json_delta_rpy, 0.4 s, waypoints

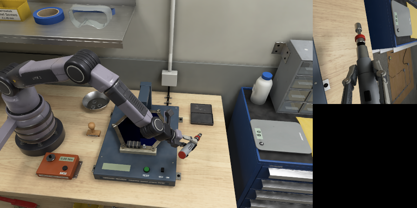R 662 -82 156, 67 28 -69, 70 9 71, 27. Camera 594 -647 887, -7 72 -69, 100 10 0

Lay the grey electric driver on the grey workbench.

{"arm": {"position": {"x": 29.8, "y": 2.8, "z": -30.0}, "rotation": {"roll": 18.6, "pitch": 9.6, "yaw": -21.6}, "grip": 0.00}}
